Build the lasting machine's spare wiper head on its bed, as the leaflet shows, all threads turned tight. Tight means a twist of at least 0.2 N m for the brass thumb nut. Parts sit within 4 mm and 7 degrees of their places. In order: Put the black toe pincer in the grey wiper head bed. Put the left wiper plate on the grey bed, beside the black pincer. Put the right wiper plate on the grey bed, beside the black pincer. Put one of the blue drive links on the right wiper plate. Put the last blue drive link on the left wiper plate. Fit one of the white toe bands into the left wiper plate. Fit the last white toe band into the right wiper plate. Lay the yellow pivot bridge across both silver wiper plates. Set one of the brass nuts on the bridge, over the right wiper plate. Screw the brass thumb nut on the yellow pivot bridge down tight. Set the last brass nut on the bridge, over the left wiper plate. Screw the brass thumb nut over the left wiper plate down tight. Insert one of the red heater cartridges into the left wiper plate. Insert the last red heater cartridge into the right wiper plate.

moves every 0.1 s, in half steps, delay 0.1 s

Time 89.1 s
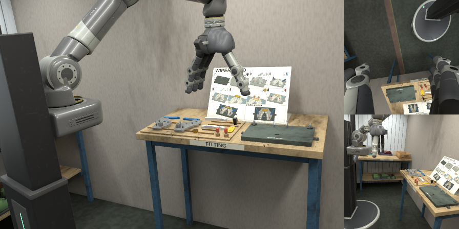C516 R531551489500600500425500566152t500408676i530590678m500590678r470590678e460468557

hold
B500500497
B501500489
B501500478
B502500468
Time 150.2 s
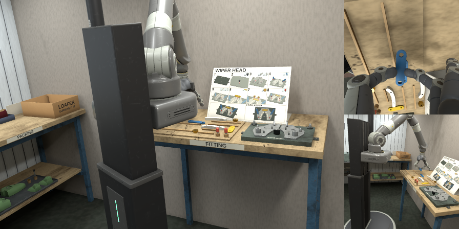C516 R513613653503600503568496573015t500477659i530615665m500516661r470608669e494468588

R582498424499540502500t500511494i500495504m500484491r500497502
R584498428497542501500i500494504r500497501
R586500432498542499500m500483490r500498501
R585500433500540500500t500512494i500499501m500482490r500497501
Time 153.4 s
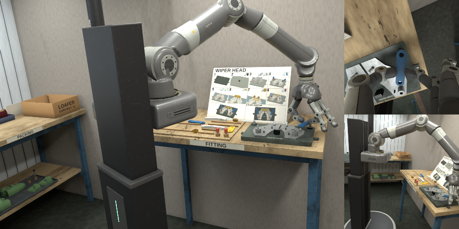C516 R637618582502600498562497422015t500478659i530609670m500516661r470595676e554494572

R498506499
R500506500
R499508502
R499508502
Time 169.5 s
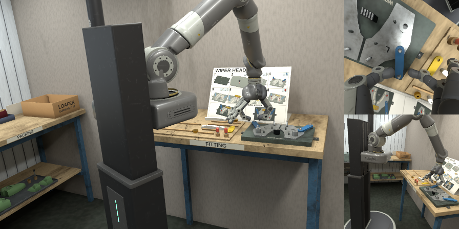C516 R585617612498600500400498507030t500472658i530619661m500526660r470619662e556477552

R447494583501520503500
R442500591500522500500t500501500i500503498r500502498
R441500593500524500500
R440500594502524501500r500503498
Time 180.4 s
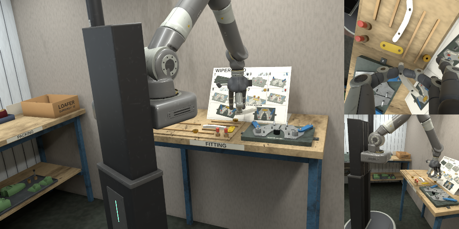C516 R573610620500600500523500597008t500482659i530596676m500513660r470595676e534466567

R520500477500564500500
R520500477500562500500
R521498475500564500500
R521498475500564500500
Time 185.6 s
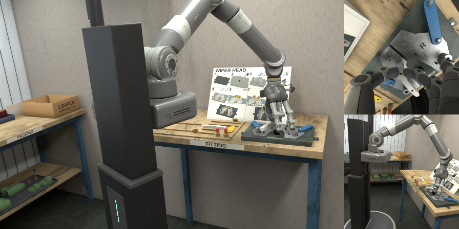C516 R606617594500600500521500402008t500482659i530597675m500513660r470595676e536480580

hold
hold
hold
R499500497505502503500
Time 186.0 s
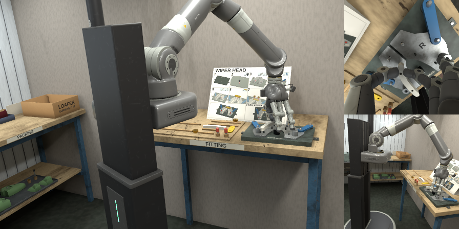C516 R606617593500600501520501402008t500482659i530597675m500513660r470595676e536480579

R499498497
R498498499502502504500
R498500499502502504500
R500502500503502502500
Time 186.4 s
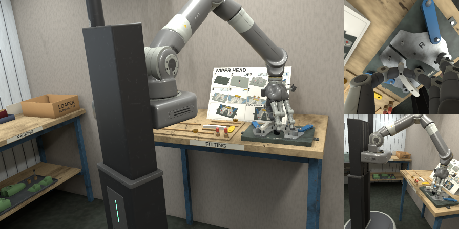C516 R606616593498600502519502402008t500482659i530597675m500513660r470595676e537479578

R498506499503502502500
R498510499
R498514499
R499518497
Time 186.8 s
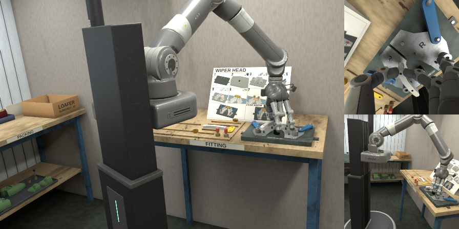C516 R606617594498600502519502402008t500482659i530598674m500513660r470595676e537480579

R501500498502500501500
hold
R501498498
R498498499505502503500
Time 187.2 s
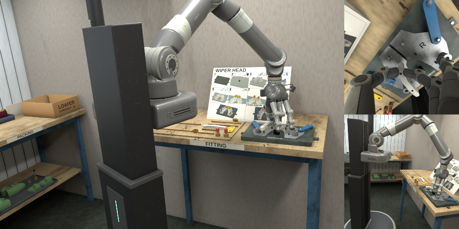C516 R606617593499600501519501402008t500482659i530597675m500513660r470595676e536479579

R500500500
hold
R498502499
R498498499502500504500
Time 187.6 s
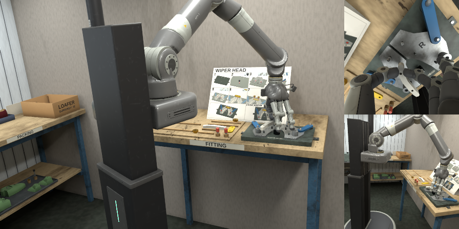C516 R606616593498600502519502402008t500482659i530597675m500513660r470595676e537479578

R498496499
hold
hold
R502504501
R502508501
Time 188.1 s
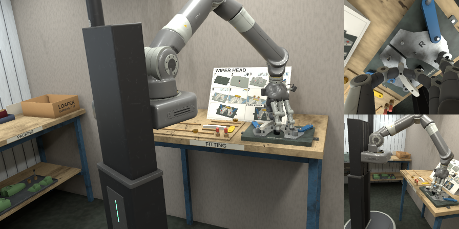C516 R606616593497600503519503402008t500482659i530597675m500513660r470595676e537479578

R500512500
R500516500
R501518498
R501498498503500502500
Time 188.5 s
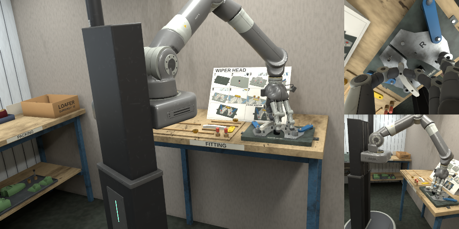C516 R606617594498600501518501402008t500482659i530599674m500513660r470595676e537480580

hold
hold
hold
hold
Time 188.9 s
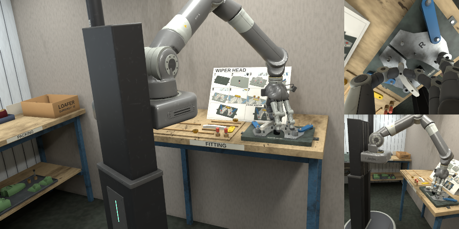C516 R606616593498600502518502402008t500482659i530597675m500513660r470595676e537479579

hold
R499500497
R499498497
R498496499
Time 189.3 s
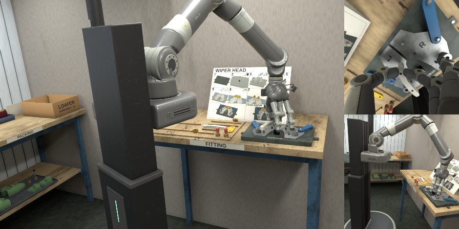C516 R606616593498600502518503402008t500482659i530597675m500513660r470595676e537479578

R500498500500498500500
R501500498
R501506498
R500508500
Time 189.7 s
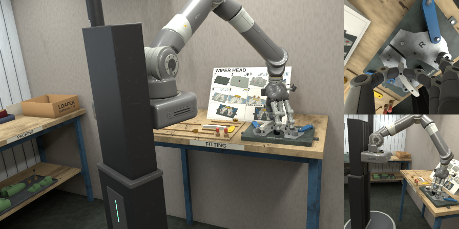C516 R606616593498600502519503402008t500482659i530596675m500513660r470595676e537479578

R500512500
R500516500
R501498498502500501500
hold
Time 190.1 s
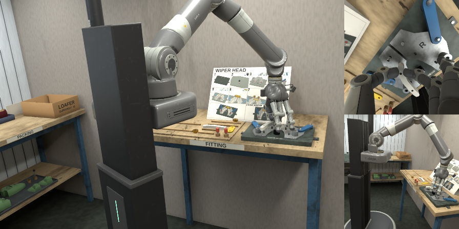C516 R606617594499600500519500402008t500482659i530598675m500513660r470595676e536480580

R501498498
hold
hold
hold
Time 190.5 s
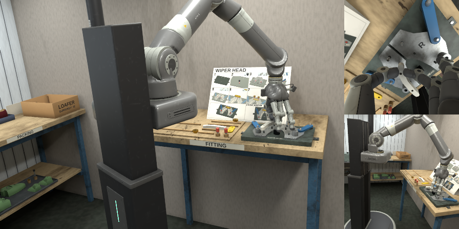C516 R606616593498600501519502402008t500482659i530597675m500513660r470595676e537479579

R498500499
R498498499
R500496500502500501500
hold
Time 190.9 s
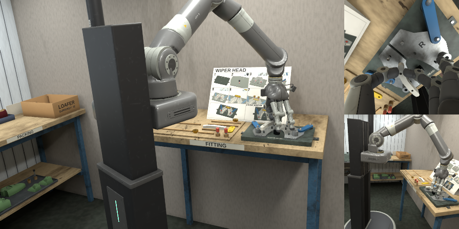C516 R606616593498600502519502402008t500482659i530596675m500513660r470595676e537479578

hold
R499504502
R499508502
R500512500
